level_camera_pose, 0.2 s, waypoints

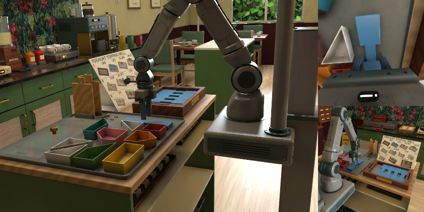R -72 439 1373, 0 100 0, 38 0 93, 47. Base. Camera 493, -1 28 96, 100 4 0
R482610593500600500538500593047 B500500500

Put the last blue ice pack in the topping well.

R482613593
